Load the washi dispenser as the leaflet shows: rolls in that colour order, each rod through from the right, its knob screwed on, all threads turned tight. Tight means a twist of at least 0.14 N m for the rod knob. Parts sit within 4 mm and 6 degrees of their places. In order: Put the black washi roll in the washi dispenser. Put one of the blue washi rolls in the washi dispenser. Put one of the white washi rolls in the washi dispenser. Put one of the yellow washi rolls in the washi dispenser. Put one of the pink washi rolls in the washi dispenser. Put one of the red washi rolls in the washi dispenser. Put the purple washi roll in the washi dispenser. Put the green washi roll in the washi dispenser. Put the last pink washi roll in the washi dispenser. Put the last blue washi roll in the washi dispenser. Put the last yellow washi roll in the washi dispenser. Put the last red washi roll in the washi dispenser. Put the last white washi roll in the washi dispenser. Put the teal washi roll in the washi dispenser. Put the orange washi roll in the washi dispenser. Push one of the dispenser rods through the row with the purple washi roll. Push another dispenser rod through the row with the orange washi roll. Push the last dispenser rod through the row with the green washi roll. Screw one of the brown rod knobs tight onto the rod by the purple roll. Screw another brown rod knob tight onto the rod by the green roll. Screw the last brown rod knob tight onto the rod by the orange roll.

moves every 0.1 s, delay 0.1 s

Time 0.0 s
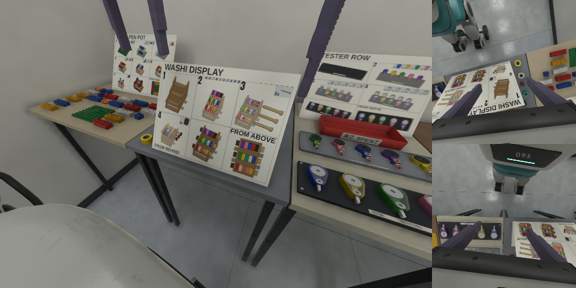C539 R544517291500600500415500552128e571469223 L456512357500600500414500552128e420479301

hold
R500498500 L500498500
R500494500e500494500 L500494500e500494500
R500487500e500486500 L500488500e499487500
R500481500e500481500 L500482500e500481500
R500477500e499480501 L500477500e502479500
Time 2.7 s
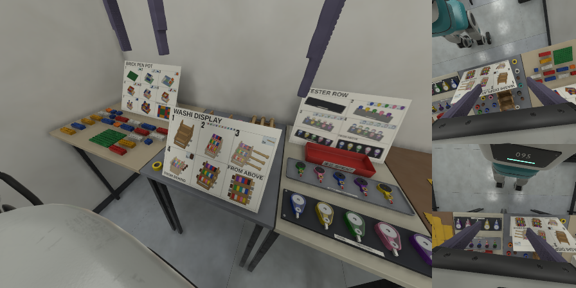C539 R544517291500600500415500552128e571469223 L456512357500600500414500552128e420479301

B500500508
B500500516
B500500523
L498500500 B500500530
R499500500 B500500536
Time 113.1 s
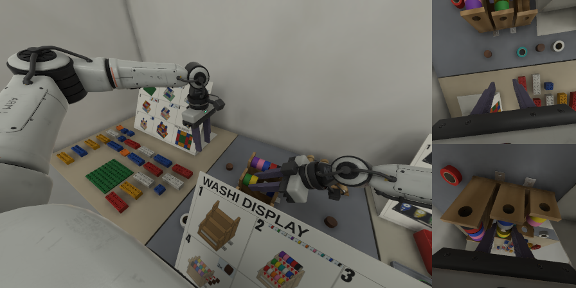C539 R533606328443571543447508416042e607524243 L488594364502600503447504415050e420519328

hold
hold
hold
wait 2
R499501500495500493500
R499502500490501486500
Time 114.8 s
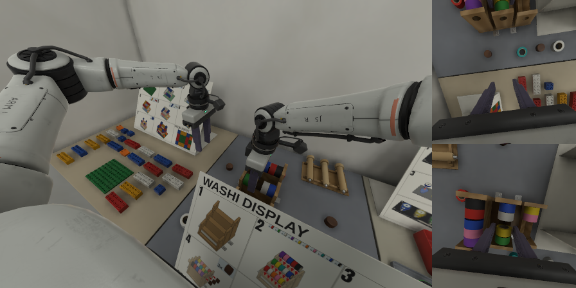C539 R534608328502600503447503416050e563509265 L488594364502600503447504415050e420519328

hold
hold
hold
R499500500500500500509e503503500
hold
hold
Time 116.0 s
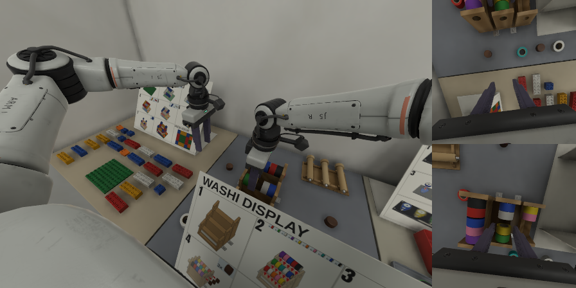C539 R534604328502600503448504415051e564509264 L488594364502600503447504415050e420519328

R513468509508473499500
R517474512510466499500
R517479513510463499500
R517482513510462499500
R517483512511462499500
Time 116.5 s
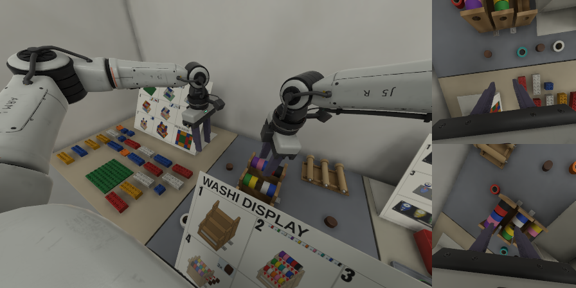C539 R542589334498598519501519402058e576503258 L488594364502600503447504415050e420519328

R518484512511463498500
R518485512512463497500
R517487513513463495500
R517488512514464494500
R517490512514464493500
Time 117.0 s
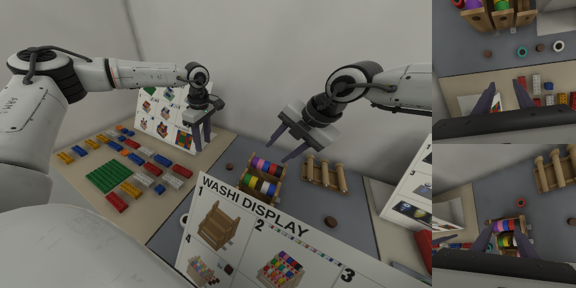C539 R552580340484592535565536433058e593507250 L488594364502600503447504415050e420519328

R518492512515465492500
R518494513517466491500
R517495512518467490500
R517497512519467489500
R517498512520468489500
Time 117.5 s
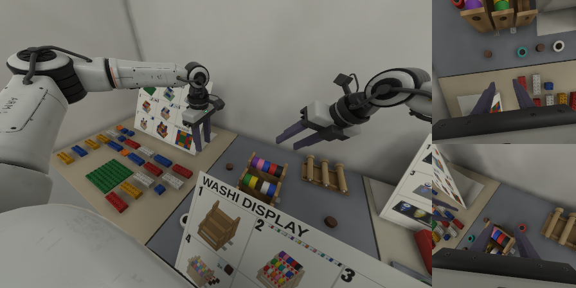C539 R561577347472583548595532499058e604517244 L488594364502600503447504415050e420519328

R517499512520468489500
R517500511520469489500
R514512509517473491500
R510525507513480493500
R505533504507489496500
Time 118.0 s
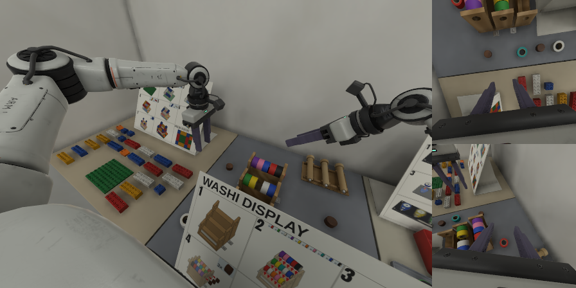C539 R570580352458572555583505556058e610532241 L488593364502600503447504415050e420519328

R502535501503496498500
R500536500e500514499
R500537500
R500537500
R499536500
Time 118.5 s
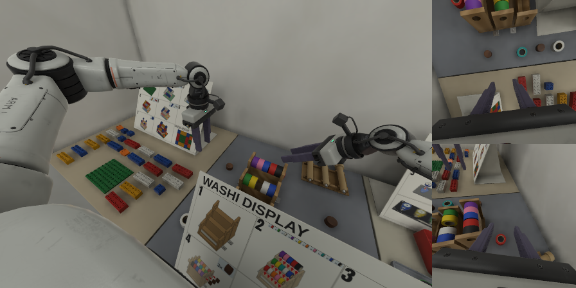C539 R571599353456571556579500562058e610543241 L488593364502600503447504415050e420519328

R500533500
R500529500
R500518500
hold
hold
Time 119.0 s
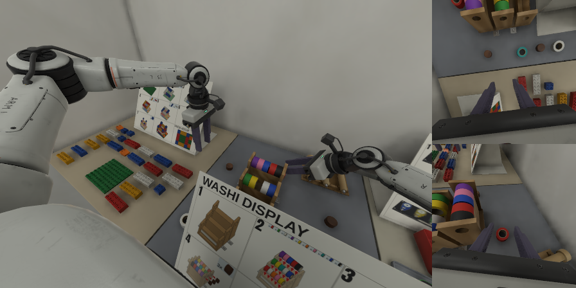C539 R570613353456571556579500562058e608552242 L488593364502600503447504415050e420519328

hold
R501514500
R501527499
R500528499
R500520500
R500511500
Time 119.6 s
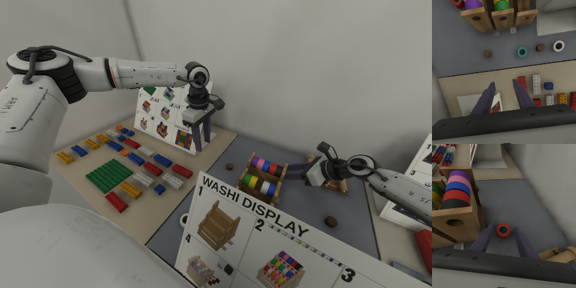C539 R571622353456571556579500562058e606557242 L488593364502600503447504415050e420519328

R500503500
hold
R500500500499500500480
hold
hold
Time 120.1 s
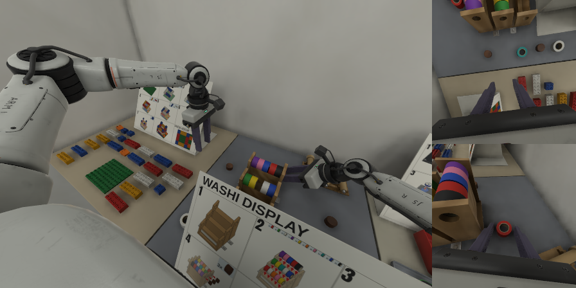C539 R571625353456571555579500562058e606558243 L488593364502600503447504415050e420519328

hold
hold
hold
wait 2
R500486500
R500470500
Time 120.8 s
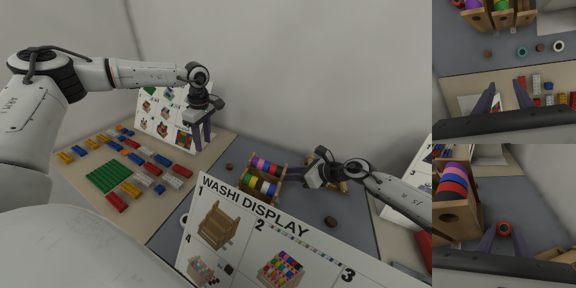C539 R571624353456571555579500562041e606558243 L488593364502600503447504415050e420519328

R501456500
R500447499
R500440499500500501500
R499441498498502502500
R492447494492509508500e503466498 Le500499500
